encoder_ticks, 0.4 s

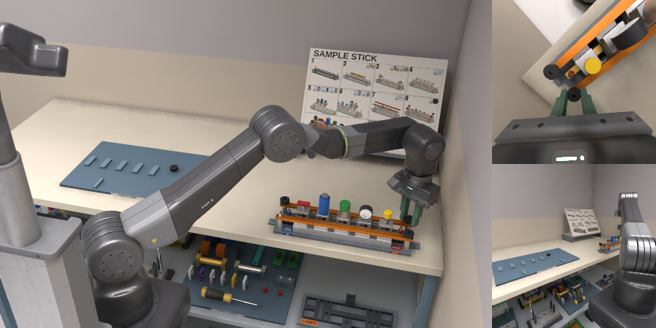R joints 53 70 24 0 87 163, 456 -634 65, 0 0 -100, 59 81 0, 25. Torso joints 466. Base. Camera -699 -518 933, 81 23 -54, 26 -96 -1
2651,2840,2320,2047,3032,3904,25,466,0,0,2048

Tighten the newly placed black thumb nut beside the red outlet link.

2651,2840,2320,2047,3033,3938,40,466,0,0,2048
